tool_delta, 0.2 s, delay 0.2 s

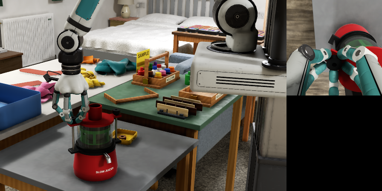R -216 493 1289, 0 100 0, 99 0 14, 28, tips 0 -22 147, 21 -6 147, 12 18 146, -14 17 147, -21 -8 147. Base. Camera 712, 1 31 95, 100 -3 0

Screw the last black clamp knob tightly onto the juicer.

R499499500500499434506t500497500i503499500m502502501r498502500l497499500 B500500500
